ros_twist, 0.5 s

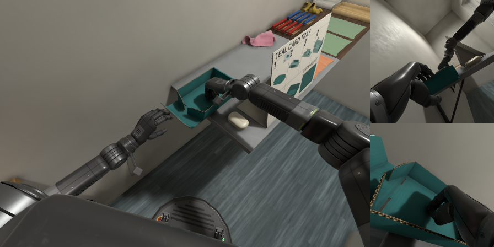R 608 42 816, 17 19 -97, 62 74 25, 0, tips 10 44 119, 21 48 125, 3 52 125, -13 51 122, -27 53 109. L 402 179 840, 72 -47 -50, -42 28 -86, 55, tips 15 -12 125, 21 -82 125, 4 -82 125, -13 -82 121, -27 -84 109. Base. Head 14 52. Camera 96 19 1337, 54 15 -83, 24 -97 -2

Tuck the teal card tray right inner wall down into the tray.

right_twist: {linear: {x: 0.000, y: 0.000, z: 0.000}, angular: {x: 0.00, y: 0.00, z: 0.00}}
right_gripper: {position: 0.000}
right_thumb: {thumb_x: 0.000, thumb_y: 0.000, thumb_z: 0.000}
right_index: {index_x: 0.000, index_y: 0.000, index_z: 0.000}
right_middle: {middle_x: 0.000, middle_y: 0.000, middle_z: 0.000}
right_ring: {ring_x: 0.000, ring_y: 0.000, ring_z: 0.000}
right_little: {little_x: 0.000, little_y: 0.000, little_z: 0.000}
left_twist: {linear: {x: 0.051, y: -0.032, z: -0.021}, angular: {x: -0.05, y: -0.09, z: 0.00}}
left_gripper: {position: 0.055}
left_thumb: {thumb_x: 0.000, thumb_y: 0.000, thumb_z: 0.000}
left_index: {index_x: 0.000, index_y: 0.000, index_z: 0.000}
left_middle: {middle_x: 0.000, middle_y: 0.000, middle_z: 0.000}
left_ring: {ring_x: 0.000, ring_y: 0.000, ring_z: 0.000}
left_little: {little_x: 0.000, little_y: 0.000, little_z: 0.000}
cmd_vel: {linear: {x: 0.000, y: 0.000}, angular: {z: 0.000}}
head: {pan: 0.00, tilt: 0.00}
